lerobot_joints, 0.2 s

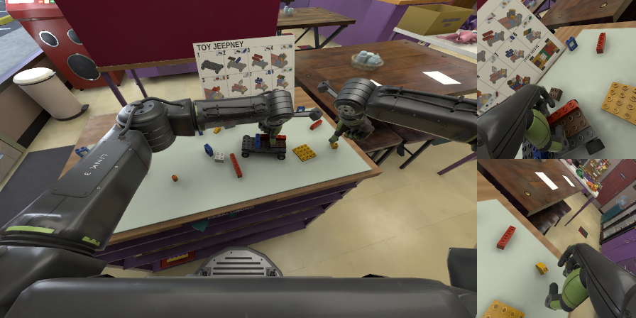R joints 103 56 -106 107 62 -98 114, 492 -357 72, -1 0 -100, 42 -91 0, 21, tips 17 22 106, 17 72 108, 6 44 74, -10 40 66, -21 39 60. L joints 87 -2 -90 77 53 -79 78, 526 -127 44, -4 -2 -100, -99 9 4, 24, tips 17 -19 107, 17 -73 107, 6 -44 73, -10 -41 64, -22 -40 58. Torso joints 268. Base. Head 0 52. Camera 97 -2 470, 61 0 -79, 0 -100 0
{"right_j1.pos": 103.0, "right_j2.pos": 56.4, "right_j3.pos": -106.3, "right_j4.pos": 106.7, "right_j5.pos": 61.8, "right_j6.pos": -98.4, "right_j7.pos": 113.6, "right_grip.pos": 22, "right_thumb_x.pos": 16.8, "right_thumb_y.pos": 21.7, "right_thumb_z.pos": 106.4, "right_index_x.pos": 16.9, "right_index_y.pos": 72.5, "right_index_z.pos": 107.6, "right_middle_x.pos": 5.9, "right_middle_y.pos": 43.8, "right_middle_z.pos": 74.5, "right_ring_x.pos": -9.6, "right_ring_y.pos": 40.2, "right_ring_z.pos": 65.7, "right_little_x.pos": -21.2, "right_little_y.pos": 39.3, "right_little_z.pos": 59.7, "left_j1.pos": 86.8, "left_j2.pos": -2.1, "left_j3.pos": -90.2, "left_j4.pos": 77.2, "left_j5.pos": 53.1, "left_j6.pos": -79.3, "left_j7.pos": 78.0, "left_grip.pos": 25, "left_thumb_x.pos": 17.2, "left_thumb_y.pos": -19.0, "left_thumb_z.pos": 106.6, "left_index_x.pos": 16.7, "left_index_y.pos": -72.6, "left_index_z.pos": 107.3, "left_middle_x.pos": 6.3, "left_middle_y.pos": -43.9, "left_middle_z.pos": 73.2, "left_ring_x.pos": -10.2, "left_ring_y.pos": -41.1, "left_ring_z.pos": 63.7, "left_little_x.pos": -22.0, "left_little_y.pos": -39.9, "left_little_z.pos": 57.7, "t1.pos": 268.3, "forward.pos": 0.0, "left.pos": 0.0, "turn_left.pos": 0.0, "pan.pos": 0.0, "tilt.pos": 52.0}

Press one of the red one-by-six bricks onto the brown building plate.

{"right_j1.pos": 98.9, "right_j2.pos": 50.1, "right_j3.pos": -105.1, "right_j4.pos": 95.4, "right_j5.pos": 64.8, "right_j6.pos": -103.7, "right_j7.pos": 124.8, "right_grip.pos": 22, "right_thumb_x.pos": 16.7, "right_thumb_y.pos": 21.6, "right_thumb_z.pos": 106.4, "right_index_x.pos": 16.9, "right_index_y.pos": 72.5, "right_index_z.pos": 107.6, "right_middle_x.pos": 5.7, "right_middle_y.pos": 44.0, "right_middle_z.pos": 74.2, "right_ring_x.pos": -9.7, "right_ring_y.pos": 40.2, "right_ring_z.pos": 65.3, "right_little_x.pos": -20.7, "right_little_y.pos": 38.6, "right_little_z.pos": 59.1, "left_j1.pos": 86.4, "left_j2.pos": -2.1, "left_j3.pos": -90.8, "left_j4.pos": 77.9, "left_j5.pos": 52.5, "left_j6.pos": -79.2, "left_j7.pos": 78.7, "left_grip.pos": 30, "left_thumb_x.pos": 17.4, "left_thumb_y.pos": -13.6, "left_thumb_z.pos": 106.7, "left_index_x.pos": 16.9, "left_index_y.pos": -72.8, "left_index_z.pos": 107.4, "left_middle_x.pos": 6.3, "left_middle_y.pos": -43.9, "left_middle_z.pos": 73.8, "left_ring_x.pos": -10.2, "left_ring_y.pos": -41.1, "left_ring_z.pos": 65.0, "left_little_x.pos": -21.8, "left_little_y.pos": -40.0, "left_little_z.pos": 57.8, "t1.pos": 268.1, "forward.pos": -0.1, "left.pos": 0.0, "turn_left.pos": 0.0, "pan.pos": 0.0, "tilt.pos": 52.0}
